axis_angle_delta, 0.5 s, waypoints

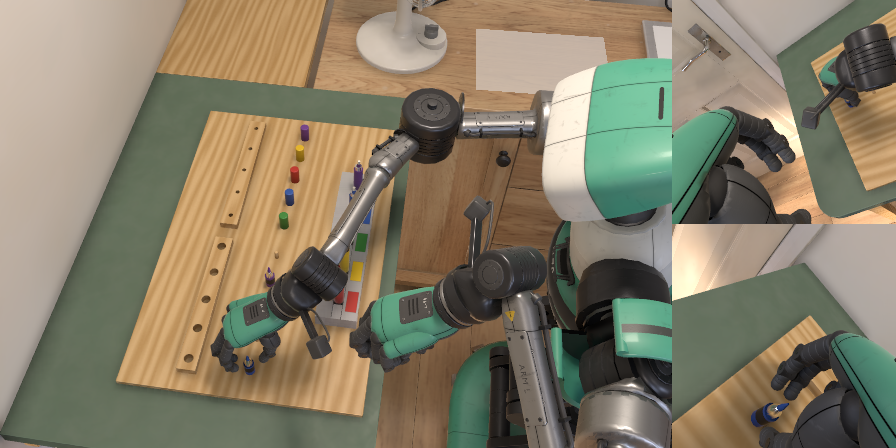R 608 184 49, 8 2 -100, 93 35 8, 32, tips 15 23 124, 24 71 125, 7 70 125, -10 40 66, -21 39 60. L 381 249 280, 0 -1 -100, -99 -15 1, 42, tips 15 -18 124, 23 -75 125, 6 -75 125, -10 -40 66, -21 -39 59. Base. Camera 387 698 1121, 9 -59 -80, -99 -15 0

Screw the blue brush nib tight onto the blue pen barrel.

right position: 0.0 0.0 -1.4; rotation: 0.68 0.05 -0.73 0.9; gripper: 1.7; thumb: 0.0 0.7 0.0; index: 0.0 -0.8 0.0; middle: 0.0 -1.1 0.0; ring: 0.0 0.0 -0.1; little: 0.0 0.0 0.0
left position: -0.1 0.0 0.0; thumb: 0.0 0.1 0.0; index: 0.0 0.0 0.0; middle: 0.0 0.0 0.0; ring: 0.0 0.0 0.0; little: 0.0 0.0 0.0
base: 0.0 0.0 0.0
